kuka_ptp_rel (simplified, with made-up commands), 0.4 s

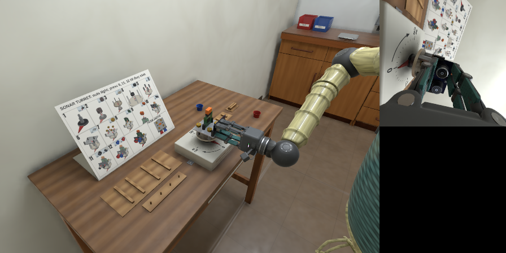R joints 67 36 60 126 -45 84 20, 606 12 148, 94 34 0, 0 0 100, 34. Torso joints 838. Base. Camera 137 490 648, 66 -46 -59, -58 -82 0

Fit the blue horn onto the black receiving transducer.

PTP_REL {A1 0.09, A2 3.63, A3 -1.20, A4 3.60, A5 0.48, A6 0.78, A7 0.58}
GRIP(33.8)
